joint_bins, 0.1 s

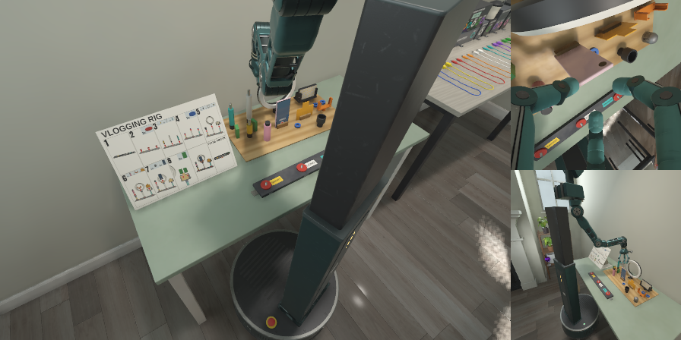R joints 40 26 76 5 -88 115, 392 -349 213, -38 -35 -86, -83 -28 48, 44, tips 0 -31 153, 26 15 153, -26 15 153. Torso joints 838. Base. Camera -217 449 846, 44 -48 -76, -74 -67 0

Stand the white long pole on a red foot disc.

131 136 117 142 135 145 77 128 128 128 128 128 128 128 128 128 128 128 128 128
